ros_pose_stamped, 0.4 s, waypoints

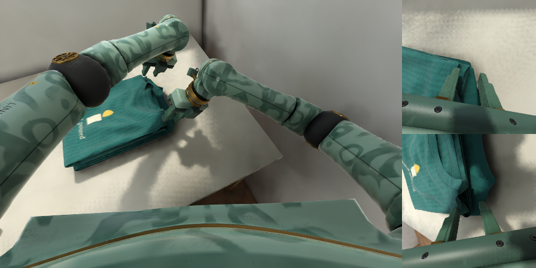R 442 79 873, -4 65 -76, 34 -70 -62, 36. L 657 170 873, 18 57 -80, 39 -79 -47, 34. Base. Camera 148 -4 1310, 46 -2 -89, -5 -100 0
right_pose: {position: {x: 0.4417, y: 0.0793, z: 0.8727}, orientation: {x: -0.922, y: -0.169, z: -0.044, w: 0.347}}
right_gripper: {position: 0.0361}
left_pose: {position: {x: 0.6572, y: 0.1698, z: 0.8731}, orientation: {x: -0.936, y: -0.163, z: -0.147, w: 0.277}}
left_gripper: {position: 0.0344}
base: {forward: 0.0000, left: 0.0000, turn_left: 0.000}

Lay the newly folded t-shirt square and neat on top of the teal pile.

right_pose: {position: {x: 0.4475, y: 0.0688, z: 0.8736}, orientation: {x: -0.929, y: -0.173, z: -0.050, w: 0.322}}
right_gripper: {position: 0.0407}
left_pose: {position: {x: 0.6583, y: 0.1671, z: 0.8790}, orientation: {x: -0.939, y: -0.165, z: -0.157, w: 0.257}}
left_gripper: {position: 0.0385}
